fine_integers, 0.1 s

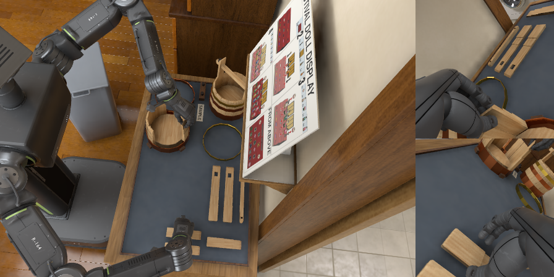R 530 -235 39, 0 0 -100, 0 100 0, 39, tips 12 14 104, 20 65 105, 6 65 105, -8 34 56, -17 33 50. L 507 126 151, 2 -2 -100, -94 33 -2, 3, tips 13 -30 104, 19 -44 105, 6 -45 105, -9 -36 47, -18 -35 42. Base. Camera 571 -463 1183, 2 46 -89, 99 8 6
52990,-23498,3856,-24,-31408,-41,3890,1248,1385,10431,2017,6534,10497,571,6535,10530,-834,3403,5575,-1746,3314,5017,50729,12586,15134,-18196,25554,-362,263,1267,-2951,10417,1935,-4417,10534,557,-4530,10499,-855,-3596,4691,-1823,-3508,4246,0,0,0

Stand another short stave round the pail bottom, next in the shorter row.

52988,-23490,3827,-29,-31406,-37,3901,1258,1402,10439,1942,6449,10495,568,6549,10534,-839,3405,5596,-1785,3326,4976,50745,12599,14601,-18181,25556,-362,0,1473,-4154,10015,1776,-3679,10227,477,-4066,10212,-867,-3619,4685,-1789,-3509,4237,-22,6,0
